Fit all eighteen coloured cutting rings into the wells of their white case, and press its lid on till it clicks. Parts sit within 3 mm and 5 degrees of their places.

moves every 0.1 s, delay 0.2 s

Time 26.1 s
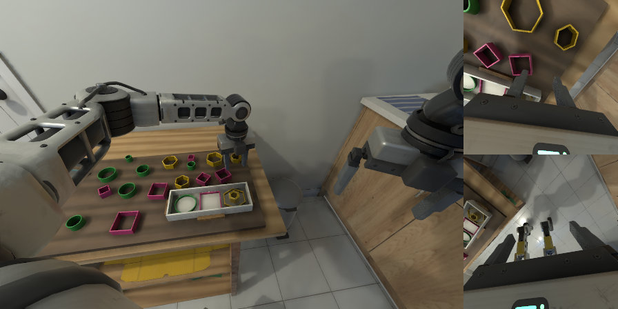C541 R563565293500600500592500460110e616524245 L504607359500600499594501533051e441539326

L502505527501495500500
L501507515
L500507505
L500504501
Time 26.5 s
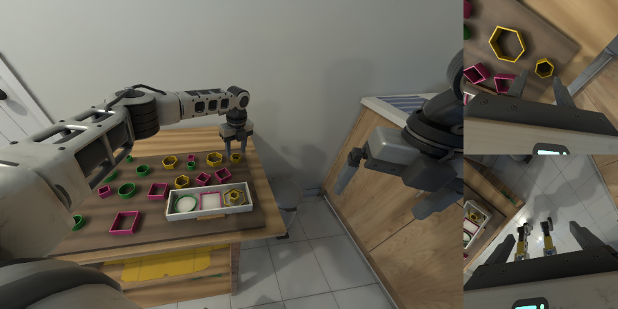C541 R563566293500600500592500460110e616524245 L504608375500600499590500543051e453541327

L500502500
hold
hold
L500505500
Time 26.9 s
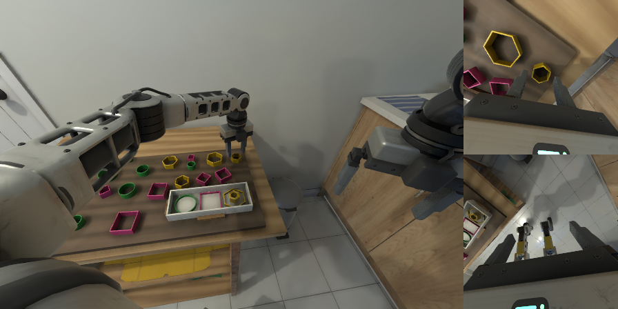C541 R563566293500600500592500460110e616524245 L504610377500600500590500544051e454542326

L501511501
L501515501500501500500
L501514500
L500509500
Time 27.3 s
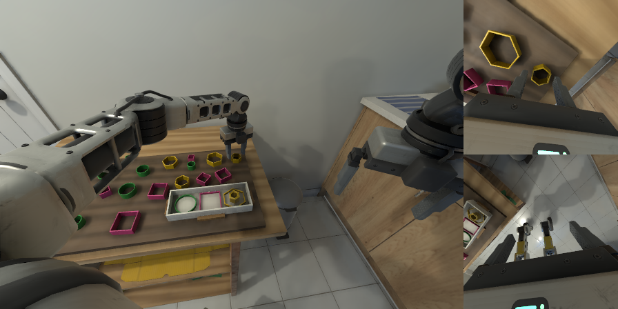C541 R563566293500600500592500460110e616524245 L505613377500600500590500543051e455544326

hold
hold
L500500500500500500482
hold
